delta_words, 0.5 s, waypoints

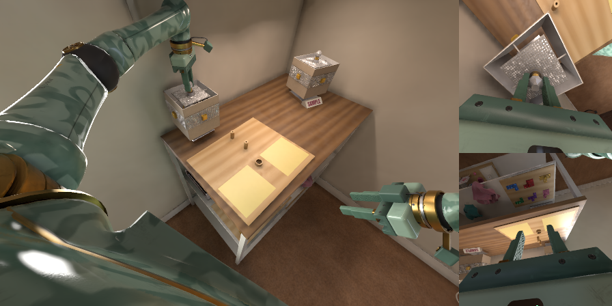R 308 404 168, -39 81 43, -75 -1 -66, 46. L -155 331 606, -1 100 0, -16 0 -99, 26. Base. Camera 571, 0 77 63, 100 0 0

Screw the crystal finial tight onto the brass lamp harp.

R right 0 L left 1 down 2 ccw 5 open 13 B500500500
